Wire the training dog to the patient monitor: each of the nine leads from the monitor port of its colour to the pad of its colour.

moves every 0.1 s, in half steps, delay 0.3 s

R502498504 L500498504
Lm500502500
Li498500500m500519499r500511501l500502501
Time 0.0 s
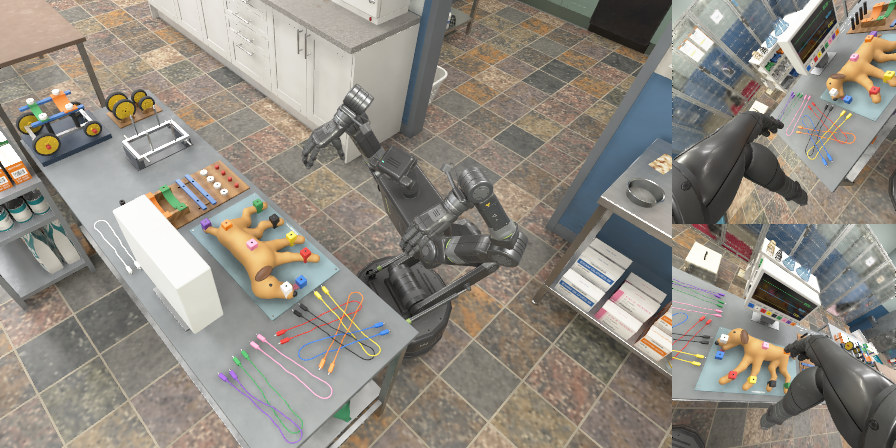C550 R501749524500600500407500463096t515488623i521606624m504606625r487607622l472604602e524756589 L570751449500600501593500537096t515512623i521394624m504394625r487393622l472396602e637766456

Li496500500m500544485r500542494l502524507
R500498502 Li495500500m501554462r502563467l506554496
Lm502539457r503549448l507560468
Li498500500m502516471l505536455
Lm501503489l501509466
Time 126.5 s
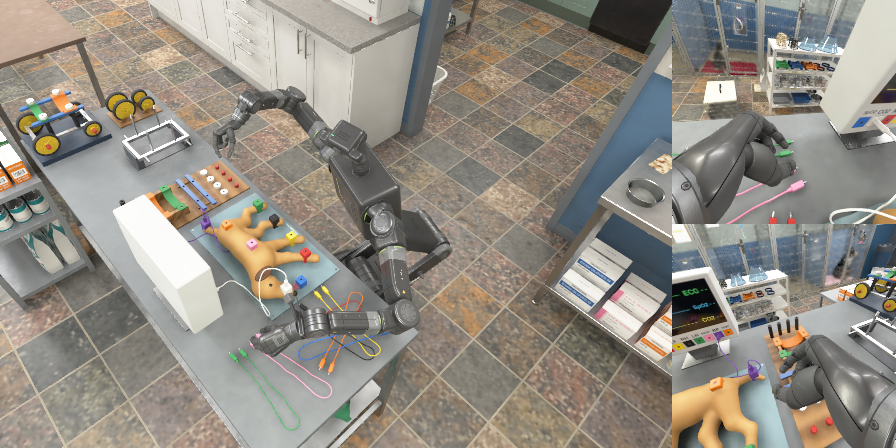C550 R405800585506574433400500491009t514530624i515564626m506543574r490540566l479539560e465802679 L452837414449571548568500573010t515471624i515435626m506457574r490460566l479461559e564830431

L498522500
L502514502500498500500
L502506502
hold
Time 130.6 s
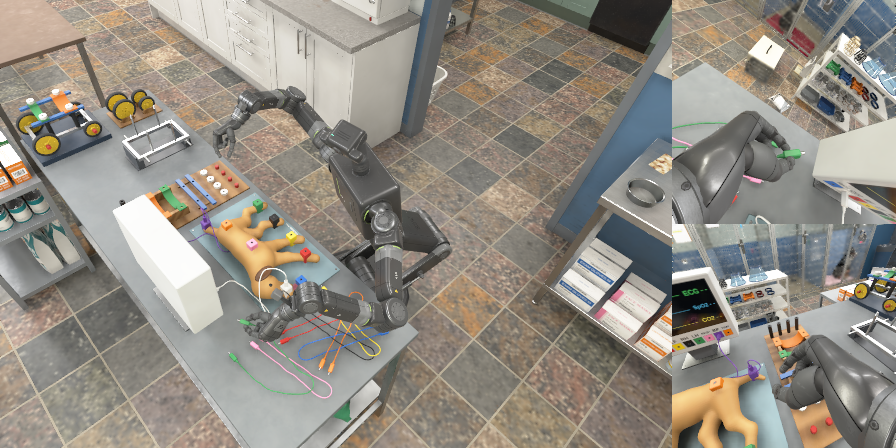C550 R405800585506574433400500491009t514529624i515564626m506543574r490540566l479539560e465801679 L447815416422548540519457588001t516465624i516442626m506455563r490458556l478458551e555825430

L495472508
hold
hold
L504500500500500502500
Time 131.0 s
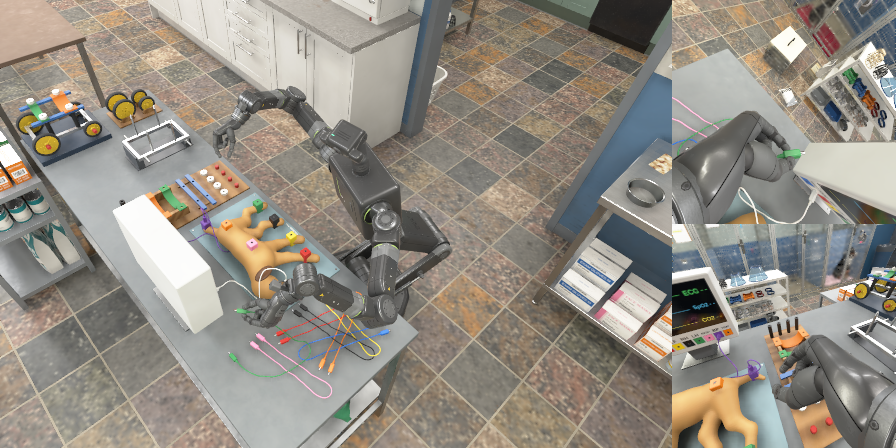C550 R405800585506574433400500491009t514530624i515564626m506543574r490540566l479539560e465801679 L446803419416543533502443582001t516465624i516442626m506455563r490457556l478458551e545820431

hold
Lt503489496
hold
hold
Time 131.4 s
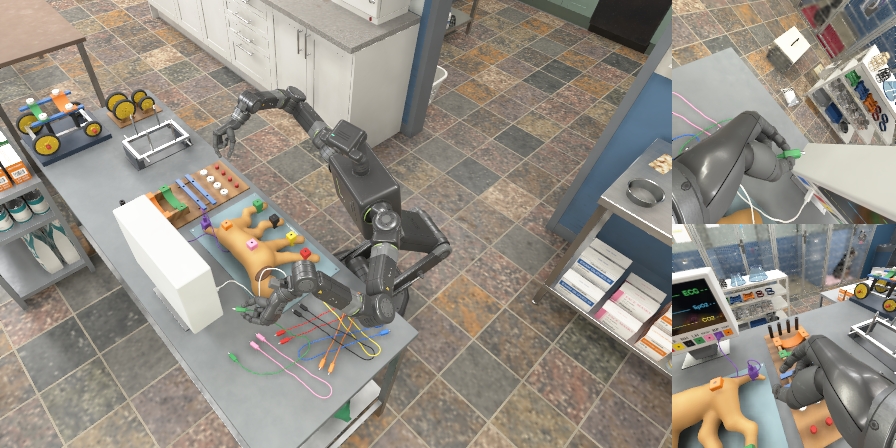C550 R405800585506574433400500491009t514530624i515564626m506543574r490540566l479539560e465802679 L446802419415543532501442581001t516465624i516442626m506455563r490457556l478458551e545820431

hold
hold
B500495500
B499486500
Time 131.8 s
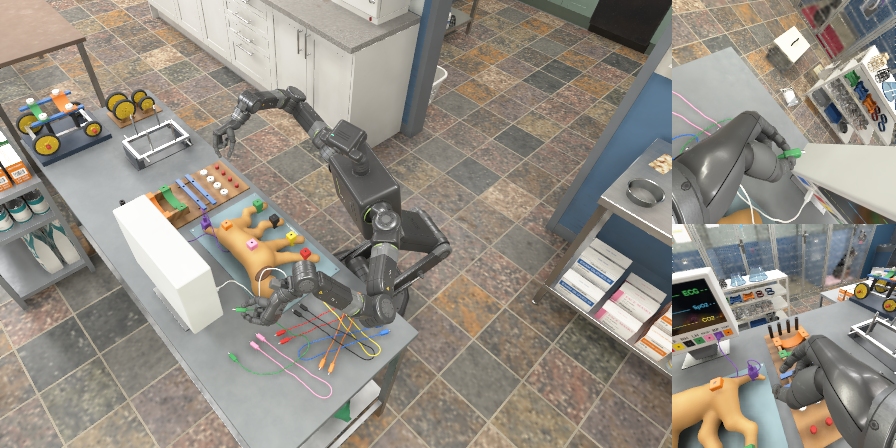C550 R405800585506574433400500491009t514530624i515564626m506543574r490540566l479539560e465802679 L446802419415543532501442581001t517465624i516442626m506455563r490457556l478458551e545820431

B498475501
Lt500489497i502512495 B497464502
B496454502
B495447502
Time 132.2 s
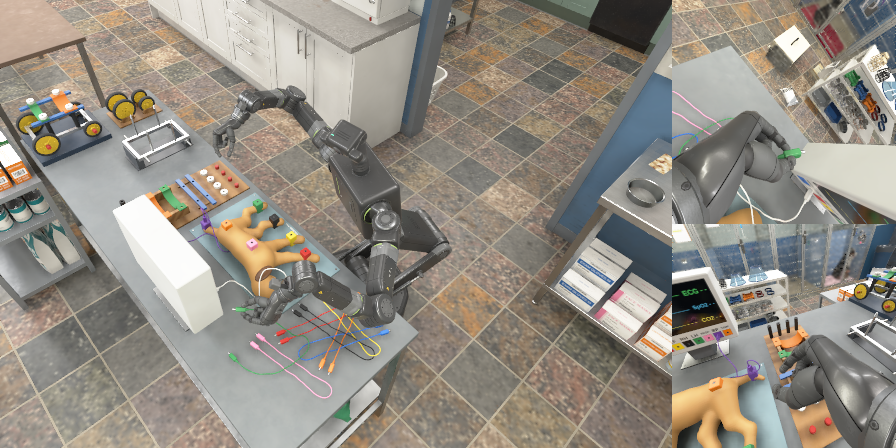C550 R405799586506575434400500491009t514529624i515564626m506543574r490540566l479539560e464802681 L445803420415542532501441581001t517465624i516442626m506455563r490457556l478458551e544820433

B495441502
B495437502
B494434502
L500496502 B494435502
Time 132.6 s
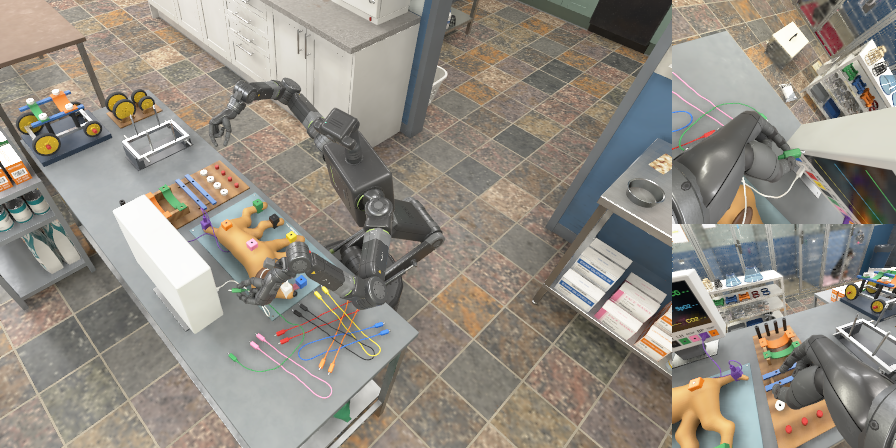C550 R398800604506574433400500491009t514530624i515564626m506543574r490540566l479539560e458802698 L439802438415543531501442581002t517466624i516443625m506455563r490457556l478458551e538820450

B495437502
B495441502
B495447502
B496455502
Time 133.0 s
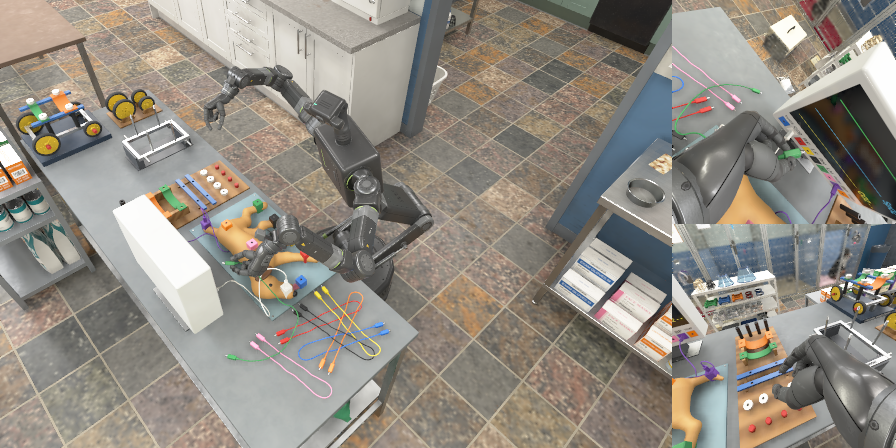C550 R388800630506574434400500490009t514530624i515564626m506543574r490540566l479539560e447802724 L431802464415543531500442581002t517466624i516443625m506455563r490457556l478458551e530820476

B497464501
B498474501
B499485500
hold
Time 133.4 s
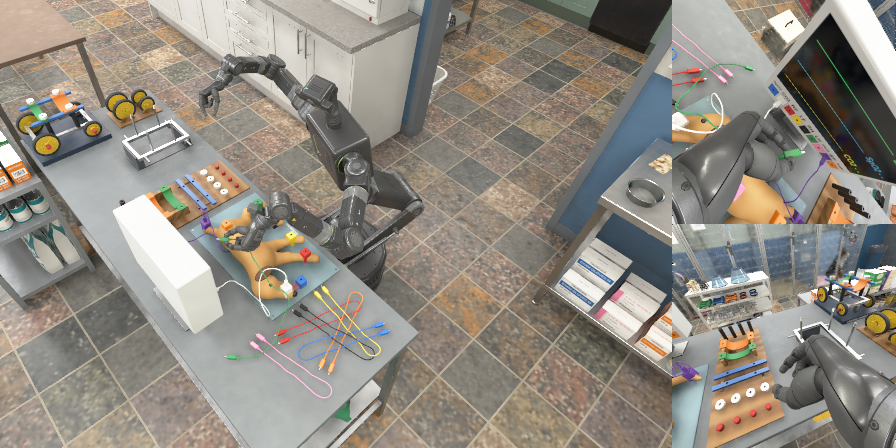C550 R380800651507574433401500490009t514529624i515564626m506543574r490540566l479539560e438801745 L423802485415543530499442581002t517466624i516443625m506455563r490457556l478458551e522820498

hold
hold
hold
hold
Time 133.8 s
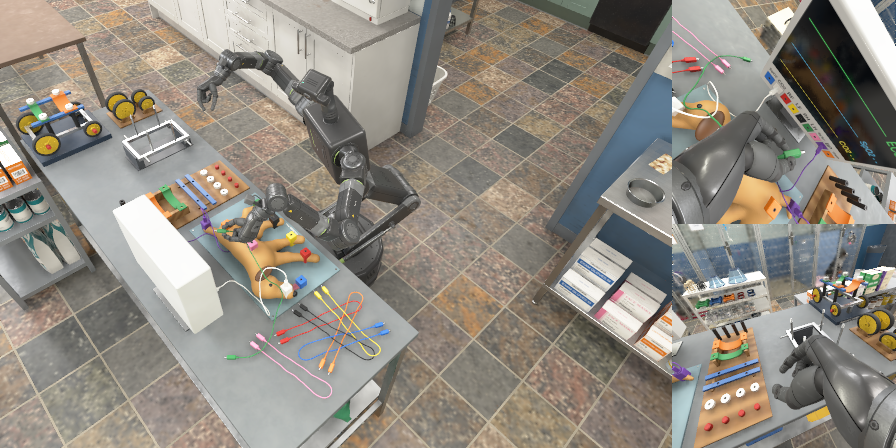C550 R377800658507574433401500489009t514530624i515564626m506543574r490540566l479539560e435801752 L420802492415543530499442581002t517466624i516443625m506455563r490457556l478458551e520820505

hold
hold
hold
L480504505510488499500
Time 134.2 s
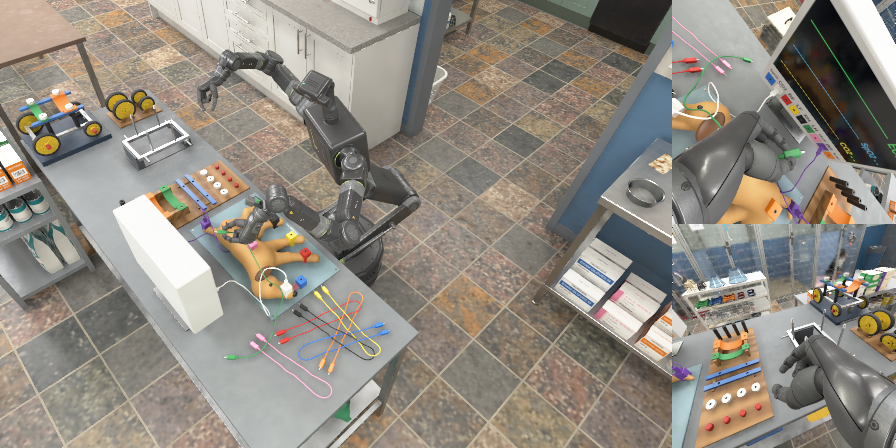C550 R377800657507574434401500489009t514529624i515564626m506543574r490540566l479539560e435802752 L421802491415543530499442581002t517466624i516443625m506455563r490457556l478458551e520820505

L459514513520476501500
L445528514526470500500t501487496i502512496
L448540507526470500500t501488496i502511496
L454546499526470498500
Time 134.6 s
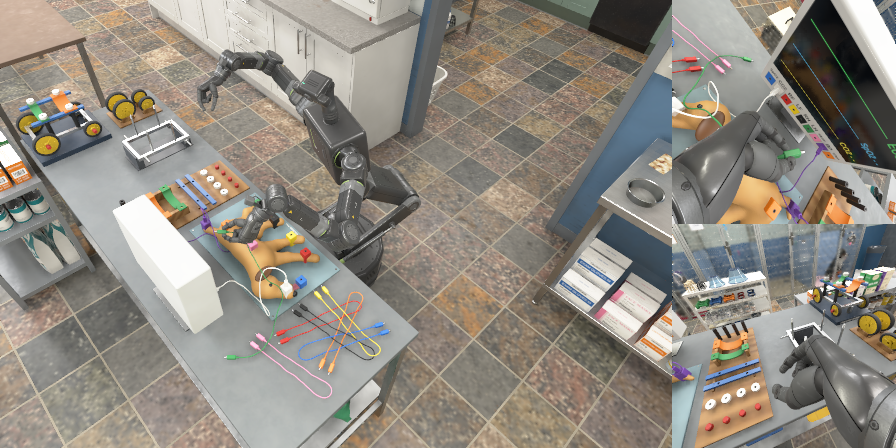C550 R377800657507574434401500489009t514529624i515564626m506543574r490540566l479539560e435802752 L420802492414542529497440580002t517466624i516443625m506455563r490457556l478458551e518820505

L460550495526470498500
L461550490526470500500t499488496
L463550486526470500500
L465550482526470500500
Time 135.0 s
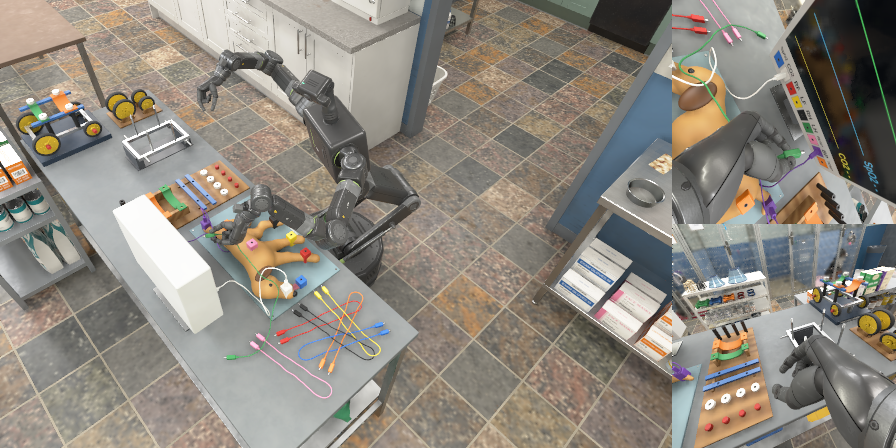C550 R377800657507574434401500489009t514530624i515564626m506543574r490540566l479539560e435802752 L408810493409538518482427566002t517465624i516442625m506455563r490457556l478458551e508822508

L467550480524470500500
L473546480516480499500
L479538481508492499500
L485528485e492502505
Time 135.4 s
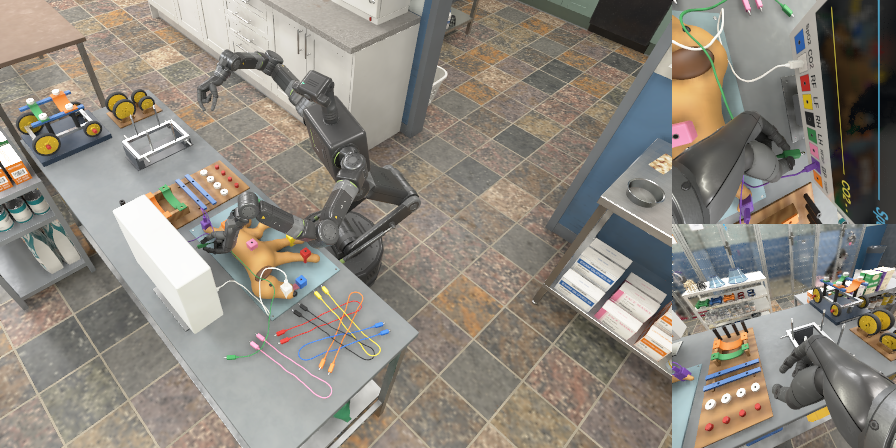C550 R377800657507574434401500489009t514529624i515564626m506543574r490540566l479539560e435802752 L401819490407537507471418549001t515465624i516442625m506455563r490457556l478458551e500825511

L492516493
L498504496
hold
hold
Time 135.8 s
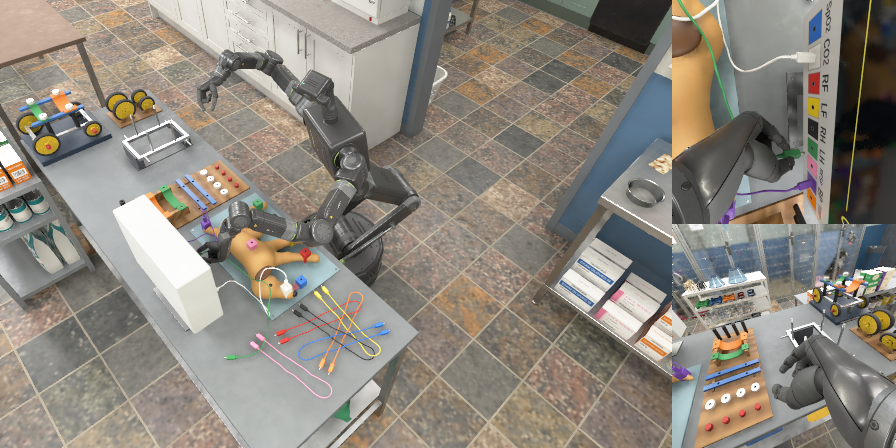C550 R377800657507574434401500489009t514529624i515564626m506543574r490540566l479539560e435802752 L395829486407537500466413536001t515465624i516442625m506455563r490457556l478458551e496827513

hold
L494496498506492496500
L486496495509484491500
L484496493507486492500
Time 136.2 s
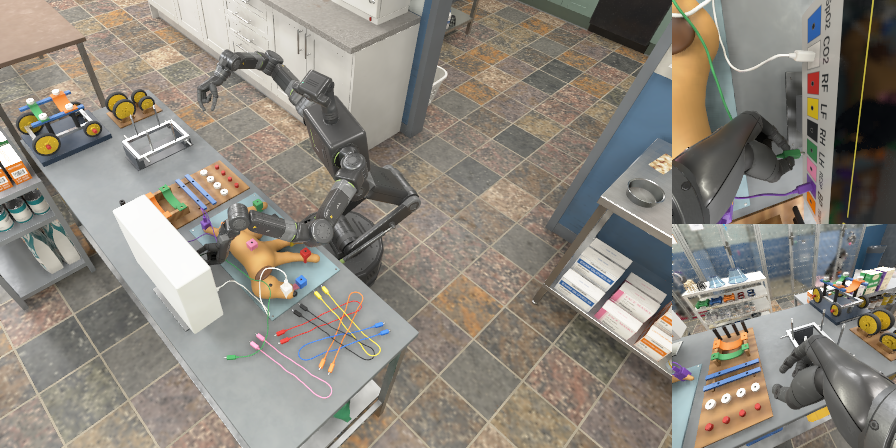C550 R377800657507574434401500489009t514530624i515564626m506543574r490540566l479539560e435802752 L395830485407537500466413537001t515465624i516442625m506455563r490457556l478458551e496827513

L490498493
L493498492
L495498492
L493496492
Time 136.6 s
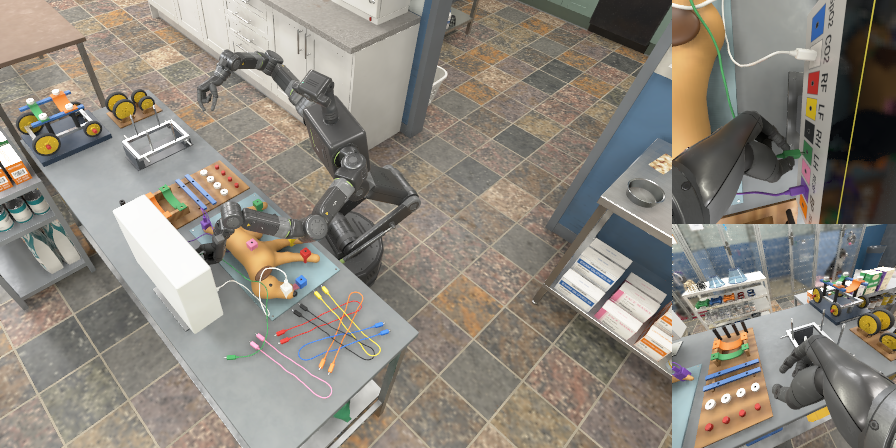C550 R377800658507574434401500489009t514530624i515564626m506543574r490540566l479539560e435801752 L392830484409541495459414530001t515465624i516442625m506455563r490457556l478458551e491824516

L493496492
Lt502487496i502513495
Lt502485495i502516494
L498498498t503483494i503519493
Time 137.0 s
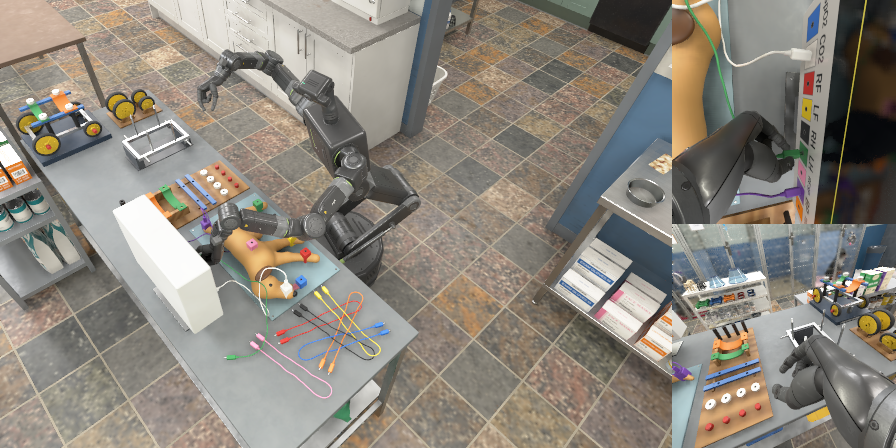C550 R377800657507574434401500489009t514530624i515564626m506543574r490540566l479539560e435802752 L390830482409541495459414530001t514465624i516442625m506455563r490457556l478458551e489823517

Lt503480493i504521492
Lt504478491i505523490
L496496498t504474489i502528487
L492496499i503528486
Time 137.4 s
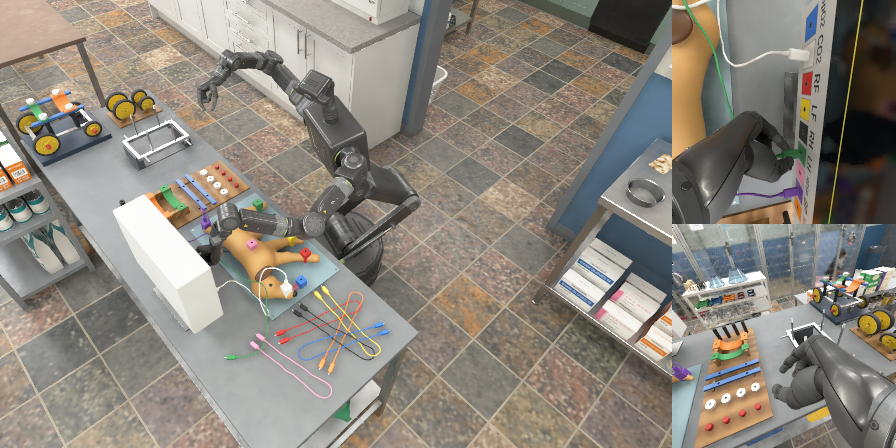C550 R377800657507574434401500489009t514530624i515564626m506543574r490540566l479539560e435801752 L390830482409541495459414530001t514464624i516442626m506455563r490457556l478458551e489822517

L492496499t505476490i505526488
L490496497t506474488i505529486
L488494495
L486494495t506474489i505529486
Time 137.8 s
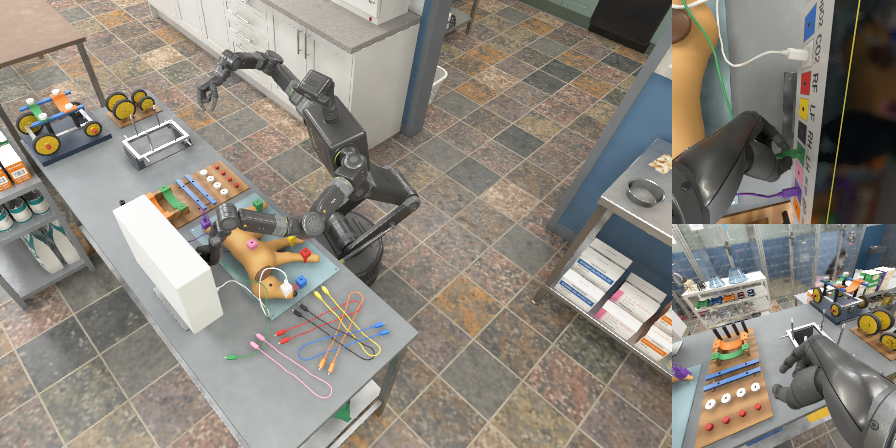C550 R377800657507574434401500489009t514529624i515564626m506543574r490540566l479539560e435801752 L390829482409542495459414530000t512463623i516442626m506455563r490457556l478458551e488822517

L488492497
L490492499
L488494499
L488496499
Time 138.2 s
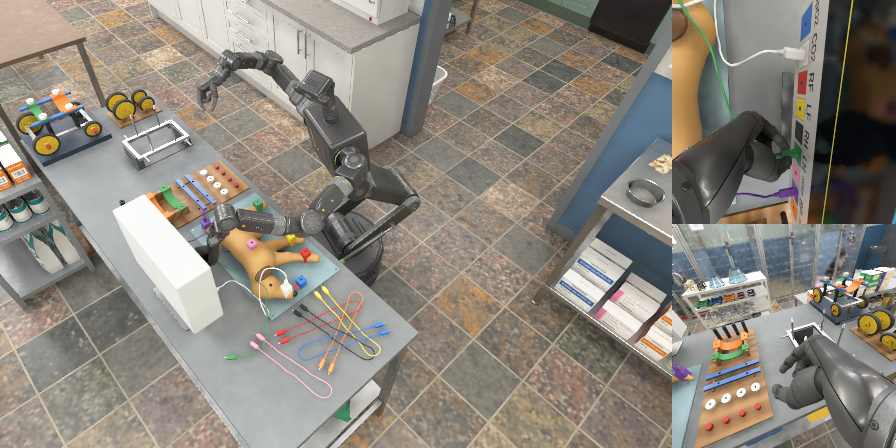C550 R377800657507574434401500489009t514530624i515564626m506543574r490540566l479539560e435801752 L389829481409542495458414529000t511462623i516441626m506455563r490457556l478458551e486821518

L488498499
L490498497
L492498497
L494496496
hold
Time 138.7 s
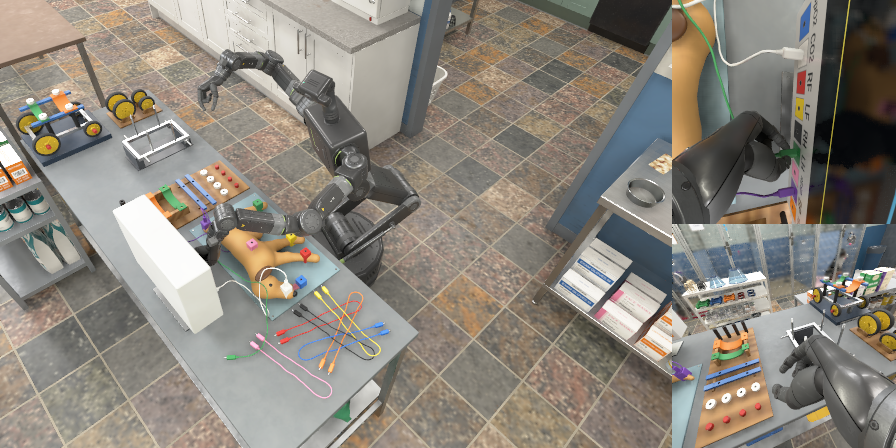C550 R378800658507574434401500489009t514529624i515564626m506543574r490540566l479539560e435801752 L388829481409542495458414529000t510461623i516441626m506455563r490457556l478458551e486820519

L492496499
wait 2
L496498500
L502498502
L502498502
L502496502
L502496502
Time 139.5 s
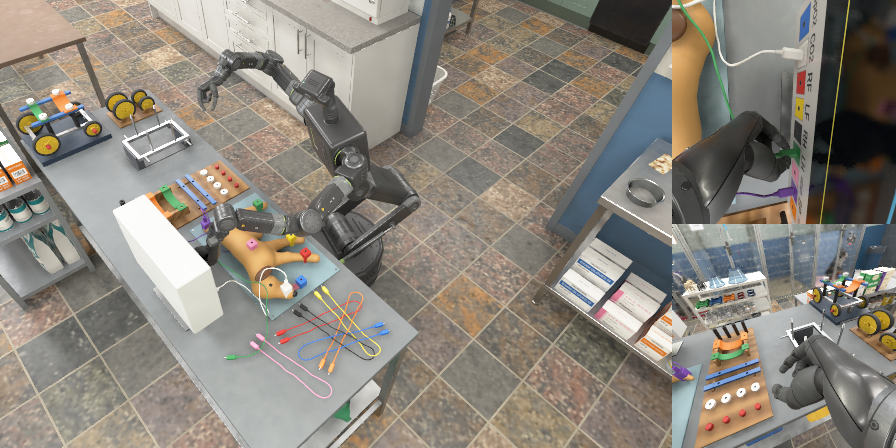C550 R377800658507574434401500489009t514530624i515564626m506543574r490540566l479539560e435801752 L388829481409542495458414529000t511462623i516441626m506455563r490457556l478458551e486820519

L502496502
hold
hold
Lt506477491i504527488m500500501r500500501l500500501
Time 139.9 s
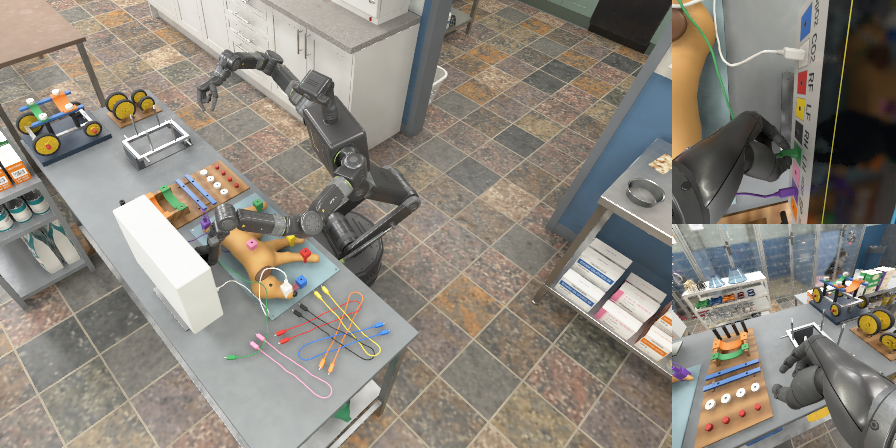C550 R377800657507574434401500489009t514530624i515564626m506543574r490540566l479539560e435801752 L389829481409541495459414530000t512462623i517441626m506455563r490457556l478458551e487821518

L506494502t505489496i502515494m500500502r500500503l501501503
L530478504496504498500t503503500i499500498m500501506r500502507l501502507
L557460508492508497500t503508501i499495499m500501510r500503508l500501505
L563448512486514493500t502509501i499495500l500501502
L549454515479522489500t501506501m500500505r500501503l500500502
L531458516477526487500t500502500i499499500r500500502
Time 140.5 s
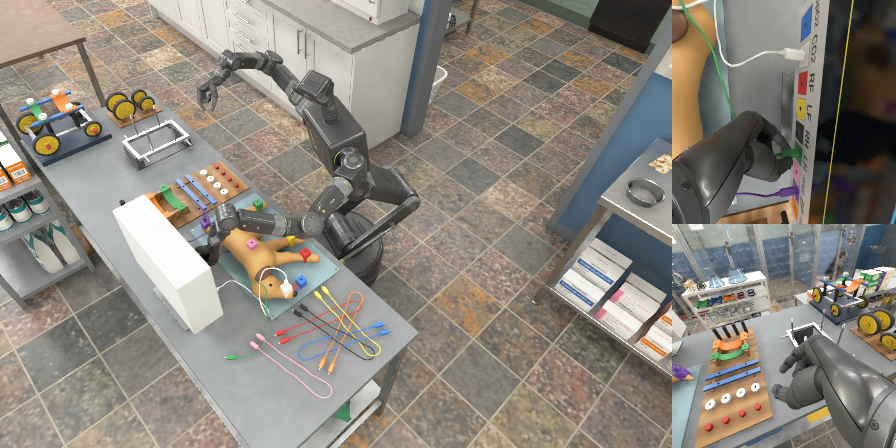C550 R377800657507574434401500489009t514530624i515564626m506543574r490540566l479539560e435802752 L390828481409542495459414531001t514463624i516440626m506456565r490458559l479460554e488821517

L525458516475528488500e517474489
L525456520475528488500l500500501
L529460522475526488500
L527484522475526488500
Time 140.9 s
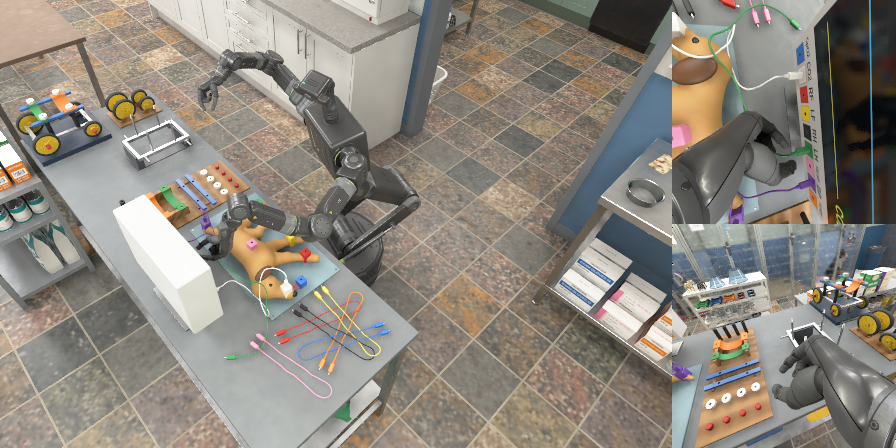C550 R377800658507574434401500489009t514530624i515564626m506543574r490540566l479539560e436802752 L400819484412547501459422547010t515471624i515435625m506456574r490460566l478460558e495820513

L523508519477526487500l501501501
L515514511485518491500
hold
hold
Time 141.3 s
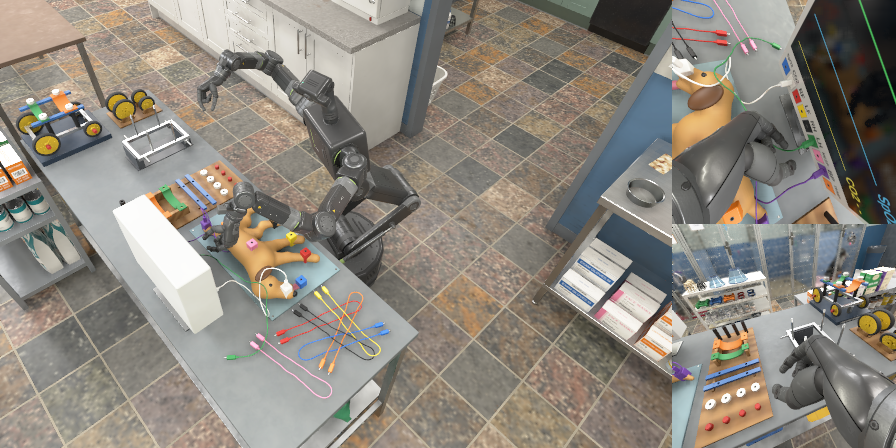C550 R377800657507574434401500489009t514530624i515564626m506543574r490540566l479539560e435801752 L405813489417555508464435567010t515471624i515435625m506456574r490460566l478460559e499816511

hold
L502498500
hold
L502498498
hold
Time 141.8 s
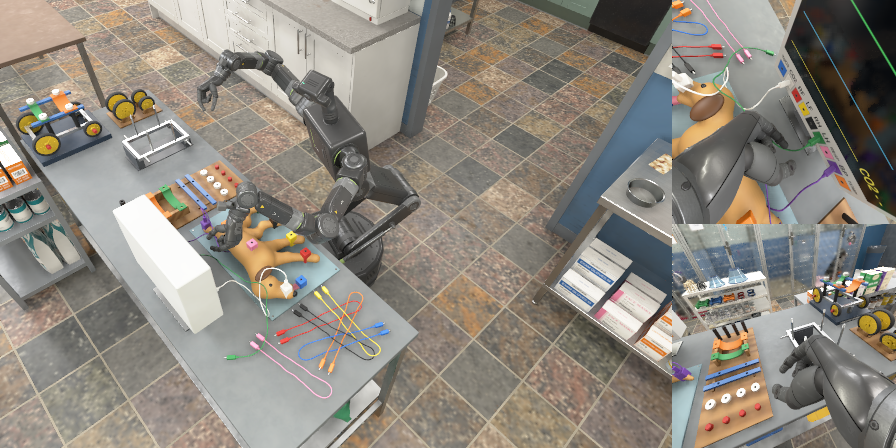C550 R377800657507574434401500489009t514530624i515564626m506543574r490540566l479539560e435802752 L407815490420559511467441574010t515471624i515435625m506456574r490460566l479461560e501817510

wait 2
B503503504
B510511516
B520524534
B528535549
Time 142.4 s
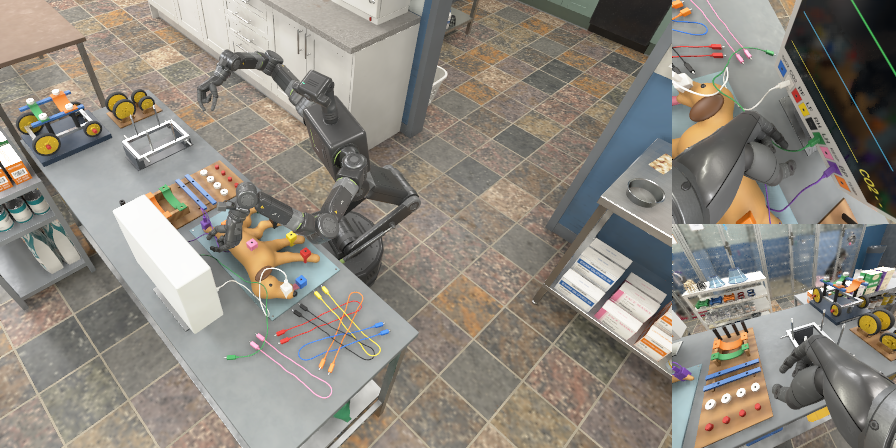C550 R377800657507574434401500489009t514530624i515564626m506543574r490540566l479539560e435802752 L407815490420559511467441573010t515471624i515435625m506456574r490460566l479461560e501817510

B534542558
L501506492500500502500 B535544561
L500494506 B534543559
B528536550
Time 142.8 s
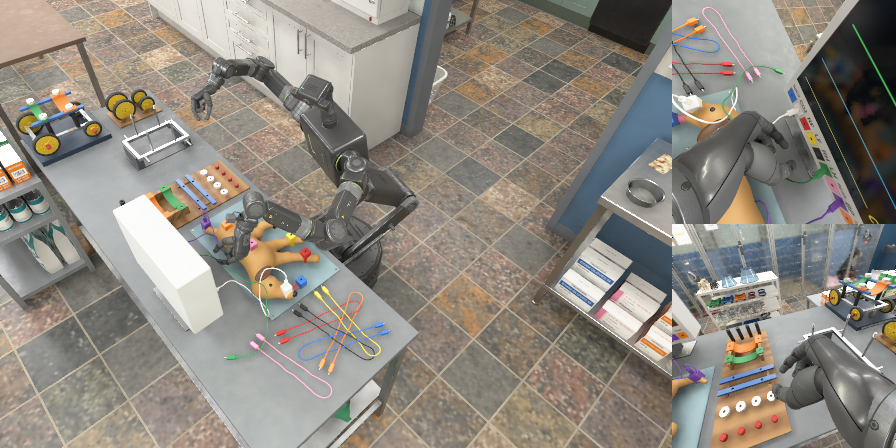C550 R374800634513574434402500481009t514530624i515564626m506543574r490540566l479539560e423801732 L419814470419559503460441571010t515471624i515435625m506456574r490460566l479461560e511817497

B521525536
B511513520
hold
hold
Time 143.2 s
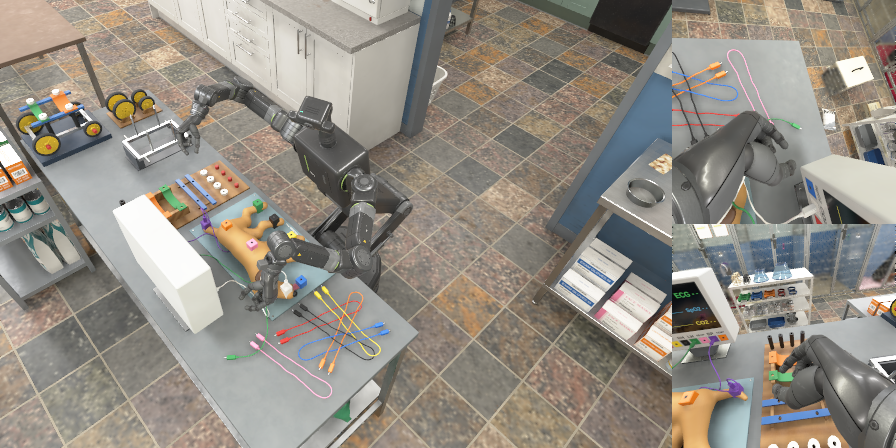C550 R374800584524575438407500464009t514530624i515564626m506543574r490540566l479539560e406802692 L446816430419558490449441562010t515471624i515435625m506456574r490460566l479461560e532817475

hold
hold
hold
hold
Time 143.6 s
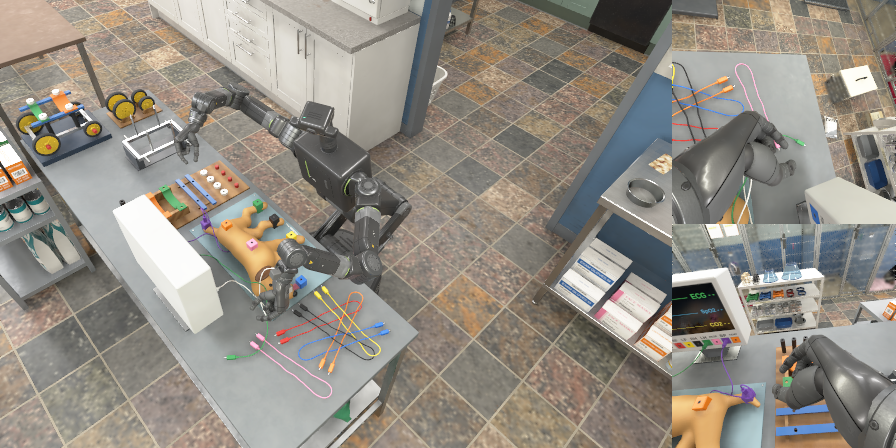C550 R375800577526574438408500461009t514530624i515564626m506543574r490540566l479539560e403802684 L452814425420558487447441561010t515471624i515435625m506456574r490460566l479461560e536817471

hold
hold
hold
hold
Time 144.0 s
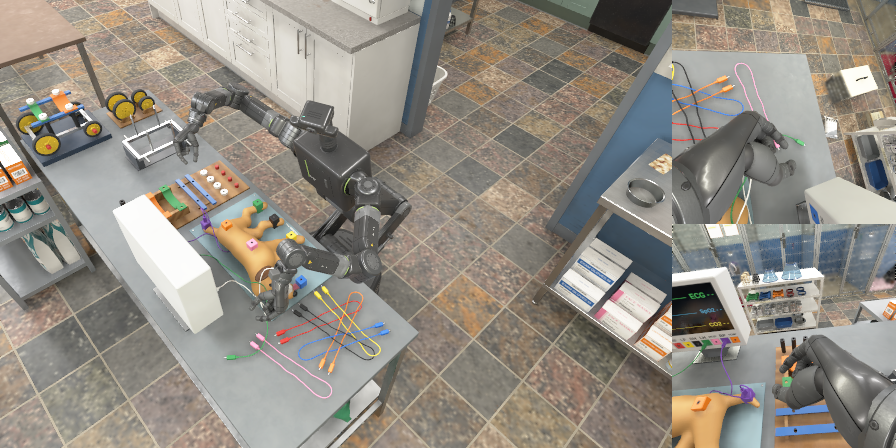C550 R375800576526575439408500461009t514530624i515564626m506543574r490540566l479539560e403801684 L452815424420558487447441561010t515471624i515435625m506456574r490460566l479461560e536817471

L502502500498502498500
L502518500492510493500
L502536500485520487500
L500548498481526483500
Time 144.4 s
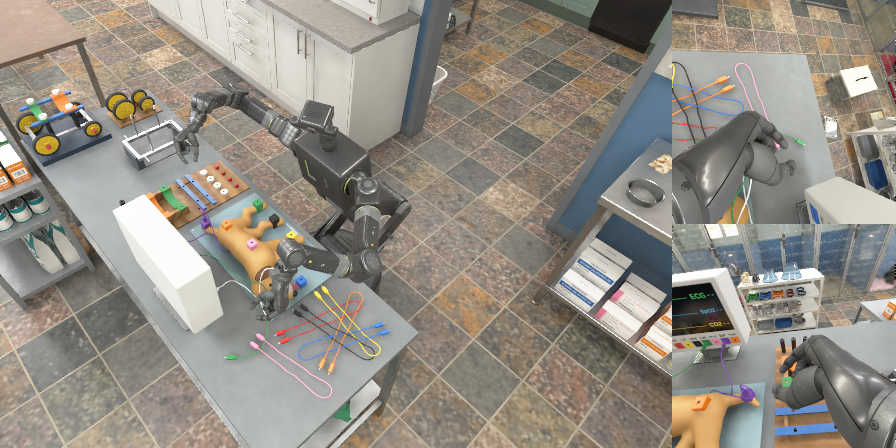C550 R375800576526574438408500461009t514530624i515564626m506543574r490540566l479539560e403802684 L452815425420558487447441561010t515471624i515435625m506456574r490460566l479461560e536817471

L498548496481526481500
L498548494479526481500
L496548494479526481500
L493546490479526481500
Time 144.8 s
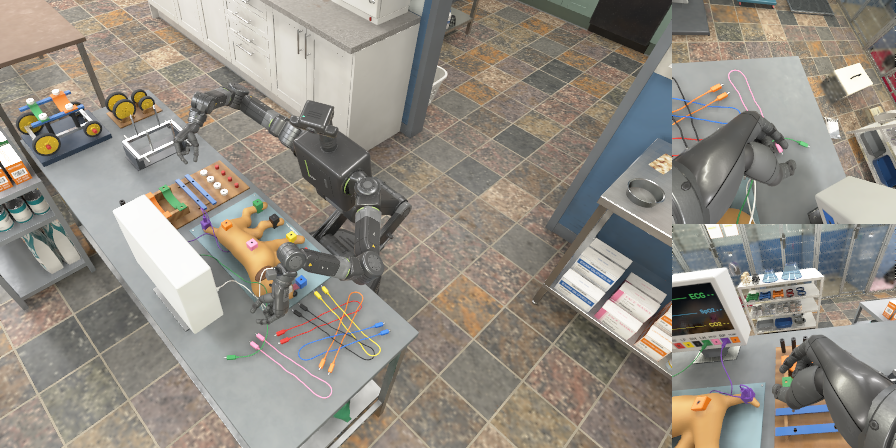C550 R375800576526574438408500461009t514530624i515564626m506543574r490540566l479539560e403802684 L452821424423564490450451571010t515471624i515435625m506456574r490460566l479461560e539820471

L491546489481528481500
L487544485481526481500
L483542483479526481500
L475534478479526481500
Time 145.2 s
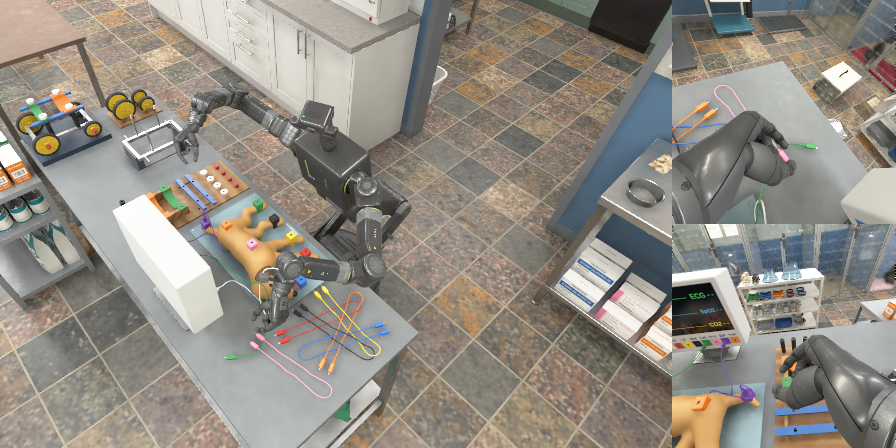C550 R375800576526574438408500461009t514530624i515564626m506543574r490540566l479539560e403802684 L451832423431572494459468586010t515471624i515435625m506456574r490460566l479461560e541824471

L468526474479526481500e474496502
L464522472479526481500
L464524474481524483500
L469530482487516489500
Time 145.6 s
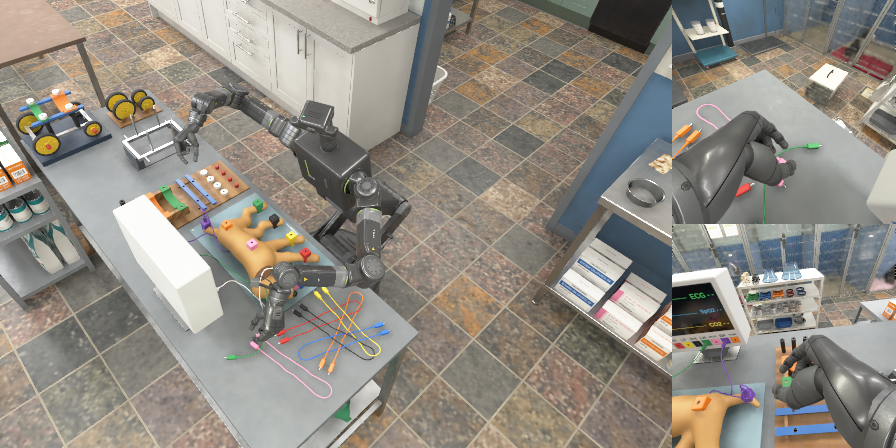C550 R375800576526574438408500461009t514530624i515564626m506543574r490540566l479539560e403802684 L447841419440580495473485595010t515471624i515435625m506456574r490460566l479461560e540826472

L475530488
L486524495
L494516498
L500506500
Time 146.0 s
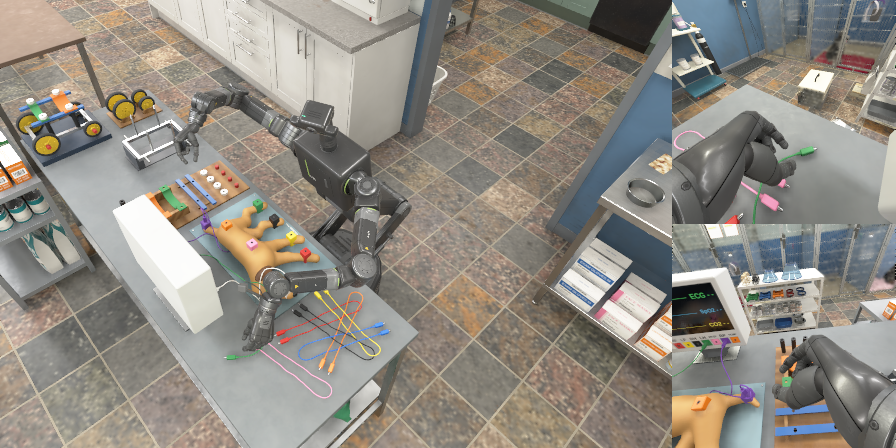C550 R375800576526574438408500461009t514530624i515564626m506543574r490540566l479539560e403801684 L440847414449586494488500599010t515471624i515435625m506456574r490460566l479461560e533825472

L500500500500500500500
hold
hold
hold
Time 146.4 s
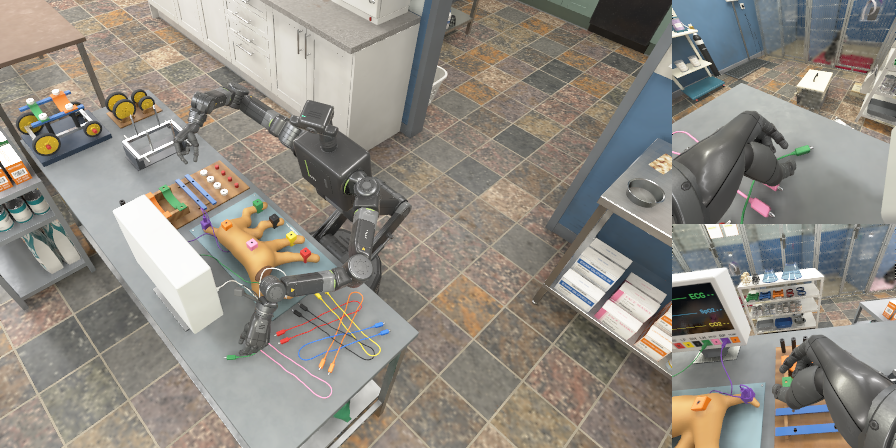C550 R375800576526574438408500461009t514530624i515564626m506543574r490540566l479539560e403801684 L438851413449586494488500599010t515471624i515435625m506456574r490460566l479461560e531827473

L481514485502504496500
L460530473501508492500
L460538477
L481532489500504496500
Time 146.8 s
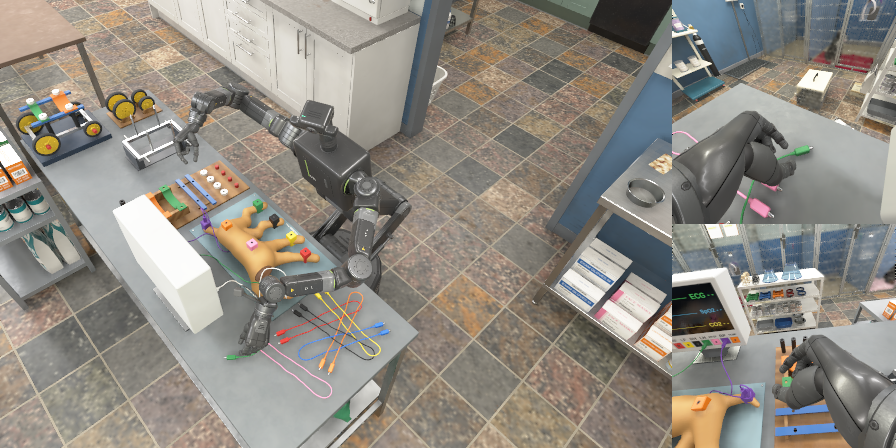C550 R375800576526574438408500461009t514530624i515564626m506543574r490540566l479539560e403801684 L438851413450586494488500599010t515471624i515435625m506456574r490460566l479461560e531827473

L498522496
L502512500
L502506500
hold
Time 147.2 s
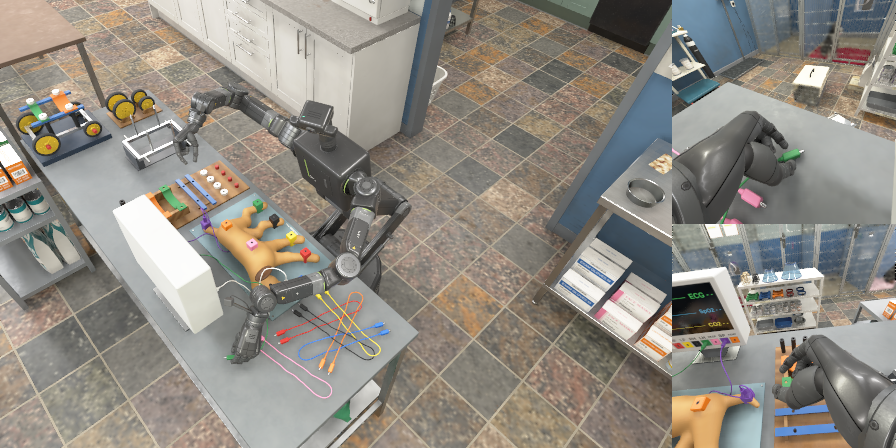C550 R374800576526574438408500461009t514530624i515564626m506543574r490540566l479539560e403801684 L432858409453588497493499600010t515471624i515435625m506456574r490460566l479461560e521827475

hold
hold
Lt500498500i500502500
Lt500496500i501504500
Lt500496500
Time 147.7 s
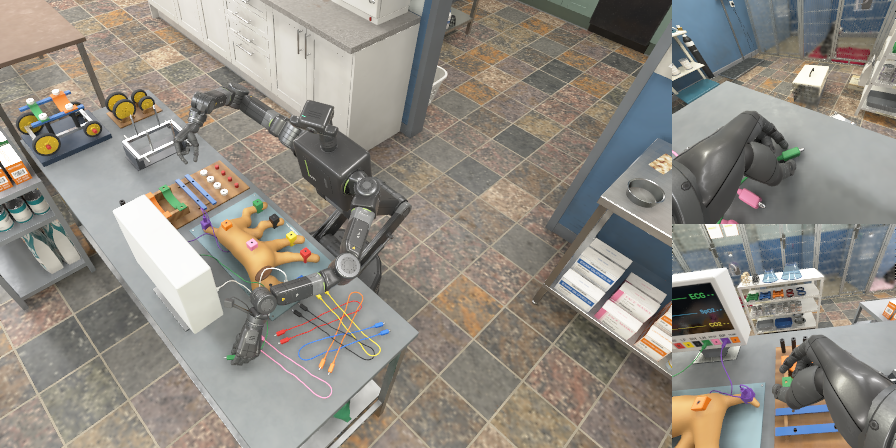C550 R375800576526574438408500461009t514530624i515564626m506543574r490540566l479539560e403801684 L432860409453588497493500600010t515471624i515435625m506456574r490460566l479461560e521828475

Lt499496500i500504500
Lt499496500i500504500
L504494500t499496500i500504500
L504478500t500496499i501504499
L502462500500498500500t501488495i502512495m500500498r500500497l500500498
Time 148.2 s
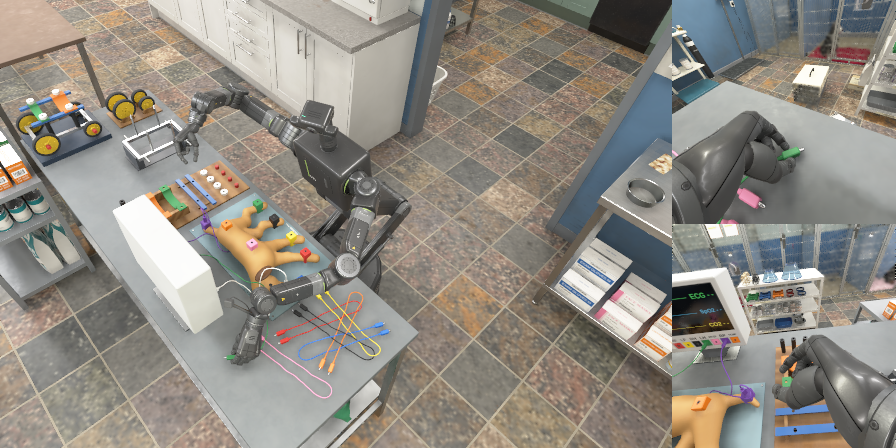C550 R375800576526574438408500461009t514530624i515564626m506543574r490540566l479539560e403801684 L432860409453588497493500600004t516467624i516439625m506456574r490460566l479461560e521828475

L502458498500486502500t502487495i502514495m500500497l501500497
L504472496500474500500t502490497i502510497m500500497r500500497
L504504494500476500500m500500497r500500497l501500497e482492505
L502530496500486500500t501490497m500500497r500500497
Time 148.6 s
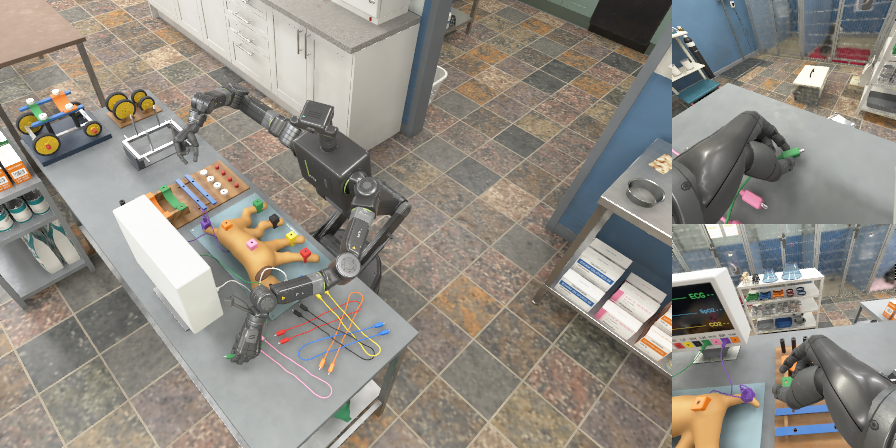C550 R375800576526574438408500461009t514530624i515564626m506543574r490540566l479539560e403801684 L432856409453588497492500600001t515465624i516442625m506456574r490460566l479461559e521827475

L504536498m500500497r500500497l500500498
L502522500m500500497r500500497l500500498
L502508502498500500500
Lm500500497r500499497l500499498
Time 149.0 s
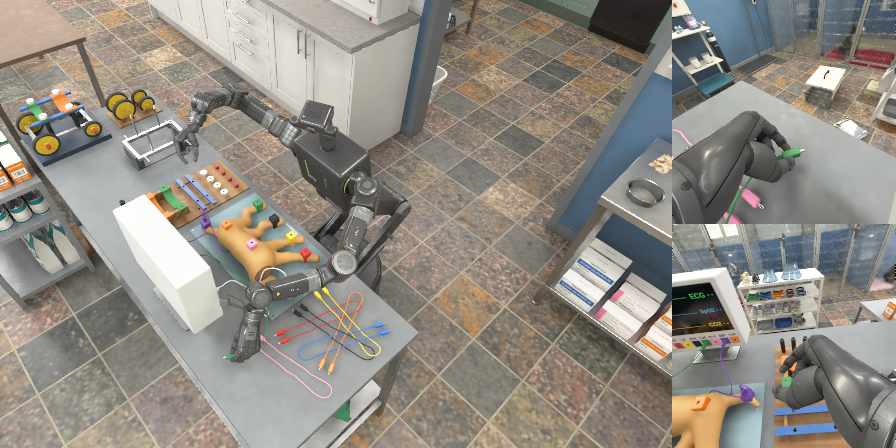C550 R374800576526574438408500461009t514530624i515564626m506543574r490540566l479539560e403802684 L432856407454588490479499598001t515465624i517442625m506456569r490460562l480461556e518825476

hold
Lt502490497m500500497
Lm500499498r499499499l500499499
Lt501495498i500505498m500500499r500499500
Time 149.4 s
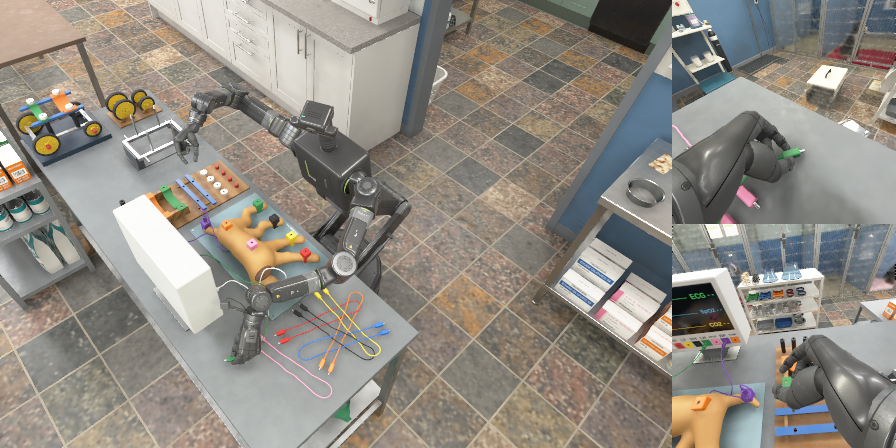C550 R375800576526574438408500461009t514530624i515564626m506543574r490540566l479539560e403802684 L432859407454588490478500598001t515465624i517442625m507456566r491460558l479461553e518827476

L504498500t499500500i500501500m500500502r500500501l500500501
Lt499501500i500499500r500501501l500501501
Lt500501500i500498500m500500501r500501500
L502492500t500502500i500498500
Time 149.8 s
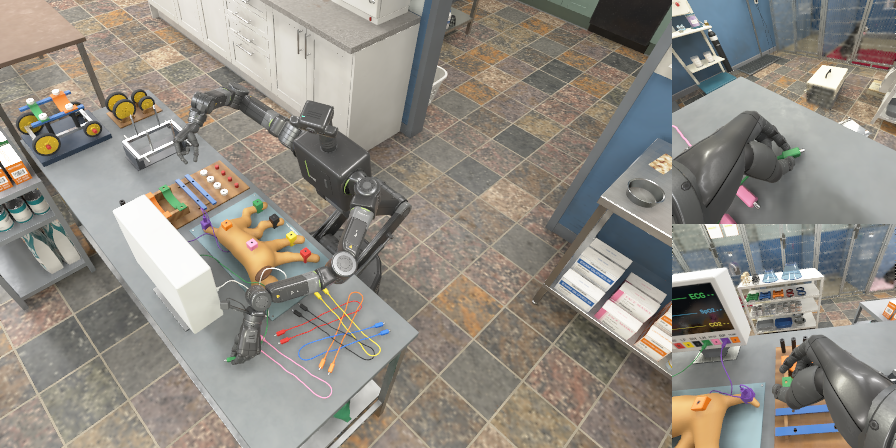C550 R375800576526574438408500461009t514530624i515564626m506543574r490540566l479539560e403802684 L432859407454588490478500598002t516465624i517442625m507455563r490459557l479459552e518827476

L502484500t500503500i500497500
L504474502t500506500i499494500m500501503r500500502l501500502
L510468507m500501505r500499505
L521466515i499496500m500500504l500500504
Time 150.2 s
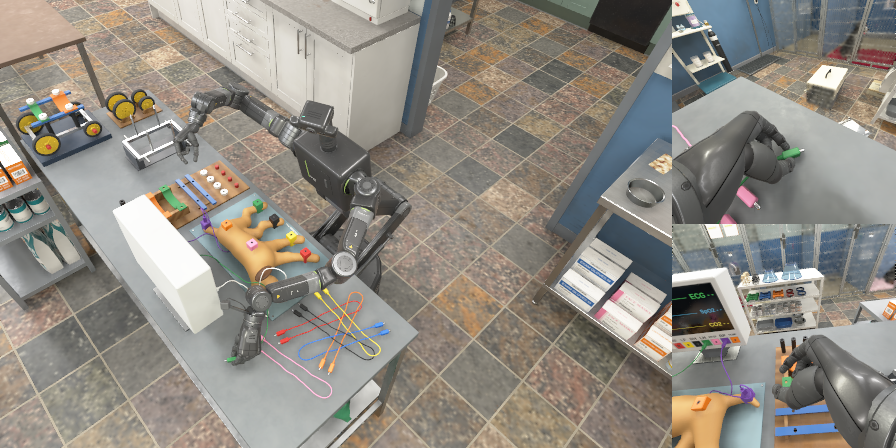C550 R375800576526574438408500461009t514530624i515564626m506543574r490540566l479539560e403802684 L432859407454588490478500598005t515467624i516439626m507456565r490460558l478460553e518827476

L534466524m500499504r500501503
L534476524t500501500m500499503r500501503l500500503
L521488515
L506496506502500500500m499500502l500500502
